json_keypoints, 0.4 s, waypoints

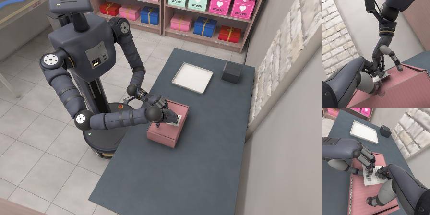R 603 -17 98, -14 -1 -99, 28 96 -5, 71, tips 15 3 124, 21 90 126, 4 89 125, -13 91 122, -28 92 108. L 560 16 105, 78 -3 -62, -62 -18 -77, 16, tips 15 -30 124, 21 -61 125, 4 -62 125, -13 -62 122, -27 -64 109. Base. Camera 933 -488 987, -36 48 -80, 79 61 1
{"right": {"points": [619.4, -15.8, 217.2, 590.2, -60.9, 100.5, 615.7, 26.8, 96.1], "thumb": [15.2, 3.2, 124.5], "index": [21.2, 90.0, 125.6], "middle": [3.8, 89.4, 125.3], "ring": [-12.7, 91.2, 121.9], "little": [-27.7, 92.2, 108.1]}, "left": {"points": [466.3, 19.5, 179.8, 549.0, 12.4, 91.2, 571.5, 18.8, 119.2], "thumb": [14.7, -30.0, 124.1], "index": [21.1, -61.4, 124.9], "middle": [4.3, -61.6, 124.9], "ring": [-12.6, -61.9, 121.6], "little": [-27.2, -64.0, 109.5]}, "base": [0.0, 0.0, 0.000]}

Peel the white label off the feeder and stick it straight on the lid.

{"right": {"points": [621.9, -14.2, 208.2, 590.2, -63.8, 93.1, 617.1, 28.1, 86.2], "thumb": [15.0, 3.1, 124.4], "index": [21.3, 90.6, 125.8], "middle": [1.9, 99.2, 126.2], "ring": [-12.7, 91.4, 121.8], "little": [-27.7, 92.3, 108.5]}, "left": {"points": [456.7, 17.1, 191.2, 539.9, 10.0, 103.3, 561.1, 16.0, 129.6], "thumb": [14.7, -32.2, 124.2], "index": [21.2, -60.9, 124.9], "middle": [4.3, -61.5, 124.8], "ring": [-12.6, -62.1, 121.6], "little": [-27.1, -64.1, 109.5]}, "base": [-0.1, 0.0, 0.000]}
